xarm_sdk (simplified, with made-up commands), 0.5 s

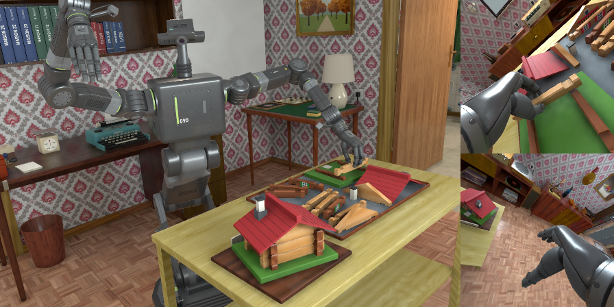R 432 -373 1338, 0 0 -100, 100 0 0, 96, tips 15 -12 123, 21 106 124, 4 106 125, -13 107 122, -28 104 102. L 364 572 871, 14 2 -99, -97 -21 -14, 13, tips 15 -32 124, 24 -61 126, 6 -61 125, -10 -42 56, -22 -42 51. Base. Camera 1613 -444 1445, -89 34 -31, 38 92 -7
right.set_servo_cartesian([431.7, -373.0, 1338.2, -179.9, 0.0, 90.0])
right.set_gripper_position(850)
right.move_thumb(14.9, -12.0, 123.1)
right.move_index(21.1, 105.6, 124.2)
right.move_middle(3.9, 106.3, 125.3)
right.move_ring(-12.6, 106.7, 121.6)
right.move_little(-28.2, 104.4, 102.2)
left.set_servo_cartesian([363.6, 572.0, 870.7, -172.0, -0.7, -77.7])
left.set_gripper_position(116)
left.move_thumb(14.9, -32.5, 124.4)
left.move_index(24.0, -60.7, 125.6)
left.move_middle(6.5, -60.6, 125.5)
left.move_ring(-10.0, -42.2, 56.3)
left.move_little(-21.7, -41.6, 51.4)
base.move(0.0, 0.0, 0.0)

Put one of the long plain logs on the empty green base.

right.set_servo_cartesian([431.2, -372.9, 1338.4, -179.9, 0.0, 90.0])
left.set_servo_cartesian([363.8, 571.6, 857.4, -172.2, -1.0, -77.6])
left.set_gripper_position(0)
left.move_thumb(16.9, -49.0, 118.9)
left.move_index(22.7, -53.8, 122.9)
left.move_middle(5.5, -53.0, 121.7)
left.move_ring(-10.5, -41.7, 56.7)
left.move_little(-21.0, -40.7, 52.0)
base.move(-0.1, 0.1, 0.0)
